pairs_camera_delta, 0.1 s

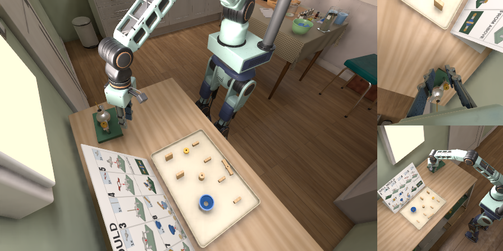R -244 -23 686, -18 60 78, -22 75 -63, 34. Base. Camera 695, 3 -59 -80

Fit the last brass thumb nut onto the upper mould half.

position x=+50 y=+9 z=-4 rotation rx=+1.3 ry=-7.3 rz=-4.8 | base forward=+0 left=+0 turn_left=+0.0
